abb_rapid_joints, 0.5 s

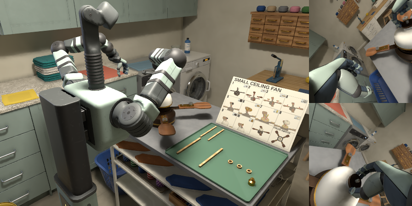R joints 127 0 68 85 50 -6 -26, 528 104 219, 2 2 -100, 87 48 3, 32, tips 12 14 104, 21 58 106, 5 59 105, -8 36 47. L joints 170 62 44 123 79 -9 -28, 426 332 282, 0 0 -100, -99 -17 0, 48, tips 13 -9 104, 17 -70 106, 4 -70 105, -10 -71 103. Torso joints 727. Base. Camera -389 -785 712, 63 65 -42, 71 -70 -1
T_ROB_R: MoveAbsJ [127.5,-0.3,68.1,84.6,50.2,-6.0,-26.0], vmax, fine, tool0;
T_ROB_R: g_MoveTo 31.7;
T_ROB_R: Set_thumb [12.4,14.3,104.3];
T_ROB_R: Set_index [20.6,58.2,105.8];
T_ROB_R: Set_middle [5.4,58.9,104.8];
T_ROB_R: Set_ring [-8.3,35.8,47.0];
T_ROB_L: MoveAbsJ [170.0,61.8,43.6,123.1,78.6,-8.7,-28.1], vmax, fine, tool0;
T_ROB_L: g_MoveTo 48.0;
T_ROB_L: Set_thumb [12.7,-9.1,104.3];
T_ROB_L: Set_index [17.3,-69.9,105.6];
T_ROB_L: Set_middle [3.5,-69.5,105.2];
T_ROB_L: Set_ring [-10.5,-70.6,102.6];
Set_torso [726.5];
Set_base [0.0,0.0,0.0];

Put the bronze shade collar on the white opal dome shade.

T_ROB_R: MoveAbsJ [127.4,-0.4,68.0,84.6,50.2,-5.8,-26.0], vmax, fine, tool0;
T_ROB_R: g_MoveTo 33.2;
T_ROB_R: Set_thumb [12.0,13.4,104.2];
T_ROB_R: Set_index [20.0,59.0,105.8];
T_ROB_R: Set_middle [5.5,59.7,104.7];
T_ROB_R: Set_ring [-8.2,35.1,47.0];
T_ROB_L: MoveAbsJ [170.0,61.8,43.6,123.0,78.6,-8.7,-28.2], vmax, fine, tool0;
T_ROB_L: g_MoveTo 48.2;
T_ROB_L: Set_thumb [12.6,-8.8,104.1];
T_ROB_L: Set_index [17.9,-70.3,104.8];
T_ROB_L: Set_middle [3.3,-70.0,105.7];
T_ROB_L: Set_ring [-10.4,-70.7,102.6];
